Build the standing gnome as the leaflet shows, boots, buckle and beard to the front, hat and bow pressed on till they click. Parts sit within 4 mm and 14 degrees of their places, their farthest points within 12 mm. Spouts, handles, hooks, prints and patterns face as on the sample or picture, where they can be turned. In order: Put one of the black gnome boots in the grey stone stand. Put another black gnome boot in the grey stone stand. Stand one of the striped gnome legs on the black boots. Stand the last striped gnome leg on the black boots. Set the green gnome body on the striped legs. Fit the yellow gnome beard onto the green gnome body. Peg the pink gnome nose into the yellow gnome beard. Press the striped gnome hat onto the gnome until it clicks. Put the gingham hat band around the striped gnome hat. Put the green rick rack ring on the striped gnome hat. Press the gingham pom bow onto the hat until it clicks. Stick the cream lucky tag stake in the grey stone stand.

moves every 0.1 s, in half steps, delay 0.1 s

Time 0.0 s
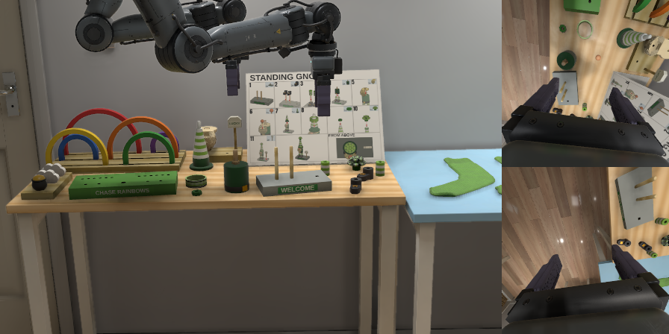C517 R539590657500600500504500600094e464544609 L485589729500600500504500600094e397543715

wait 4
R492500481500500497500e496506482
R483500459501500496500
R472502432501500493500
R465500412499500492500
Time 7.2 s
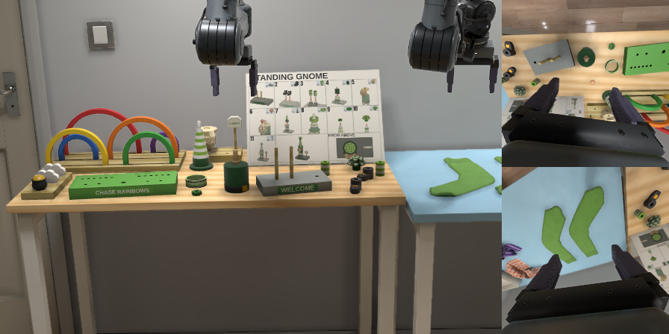C517 R642589712505595530402500518094e599548621 L487589716500600500402500519094e487543626

B539469572
B536470569
B535471566
B533472563
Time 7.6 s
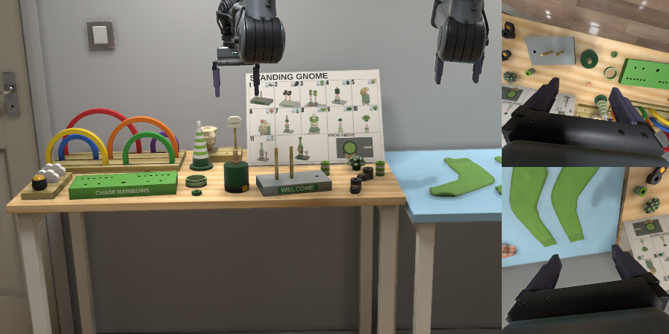C517 R641589745499595530400500496094e619548647 L488589714500600500400500497094e508543627

B531474559
B529476555
B527477550
B524479546
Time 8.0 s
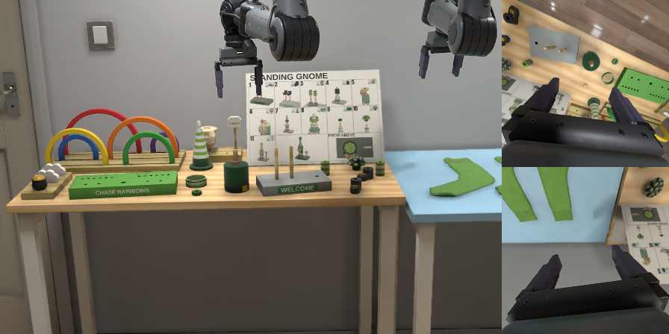C517 R635589771493595530402500479094e630548670 L490589714500600500402500479094e525543631

B522481542
B519484537
B516486531
B514488526
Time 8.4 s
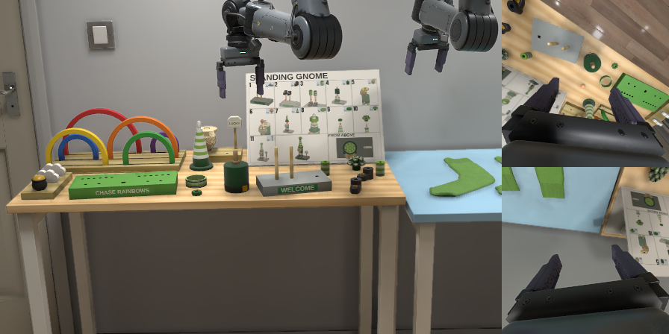C517 R628589787490595529405500467094e635548686 L491589713500600500405500468094e535543636

B511490521
B508492516
B505495511
B503498506
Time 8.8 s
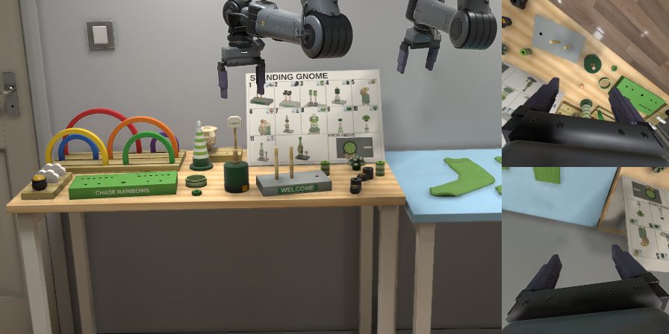C517 R624589794488595528407500462094e637548694 L492589713500600500407500463094e540543638

hold
hold
hold
hold
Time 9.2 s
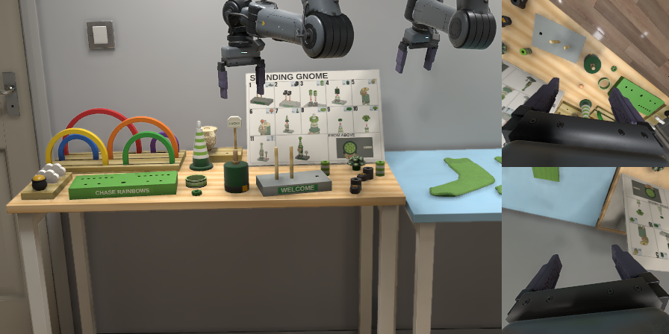C517 R624589794488595528407500462094e637548694 L491589713500600500407500463094e540543638

L503502500500500500460
L515510497502504501460
L532520495503508500460
L555536492504512498500
L571548490506516499500
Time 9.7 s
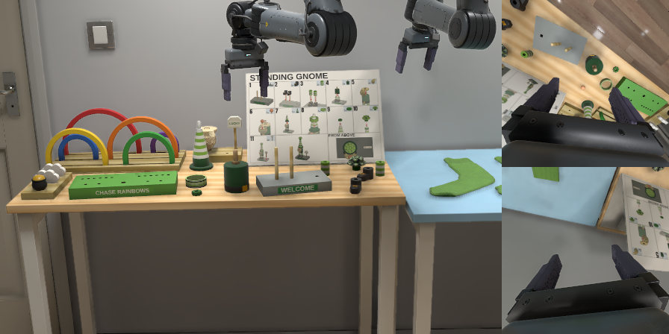C517 R624589794488595528407500462094e637548694 L498594712500600502405501468083e544540634

L582554485507520501469
L585556485509520502500
L585556485507520501500
L585556485507520501500
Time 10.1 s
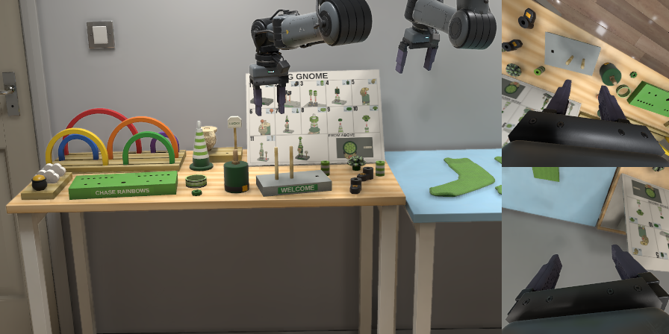C517 R624589794488595528407500462094e637548694 L514605709500600506402501480052e547532623

L585556488507520501500
L587556486507520501500
L587556486508520499500e493490487
L588556485508520499500e506494495
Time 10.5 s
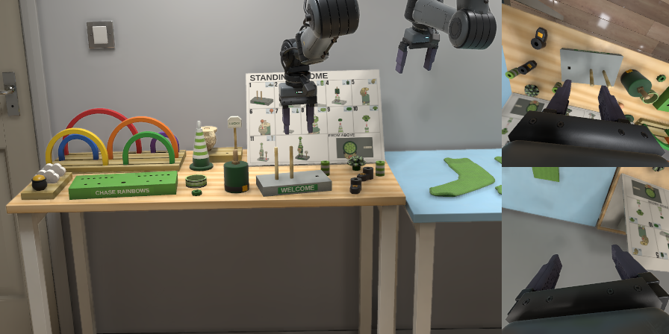C517 R624589794488595528407500462094e637548694 L535619705501599512400501498052e540529617

L587556486507520501500e504500501
L582556485507520501500
L584556487507520501500
L582554485507520501500
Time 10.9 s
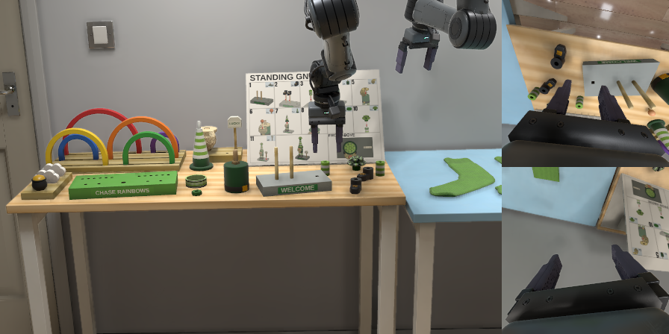C517 R624589794488595528407500462094e637548694 L554632702503598517401501513052e542529618

L569550490506516499500
L551544494504512498500
L531532499503508500500
L513522500
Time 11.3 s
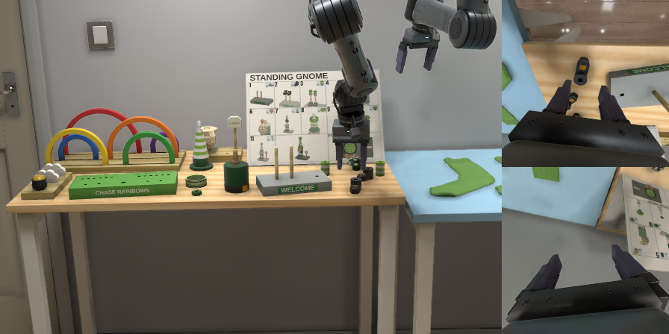C517 R624589794488595528407500462094e637548694 L565640700505598520403500522052e544532622

L504512501
hold
hold
hold
L500500500
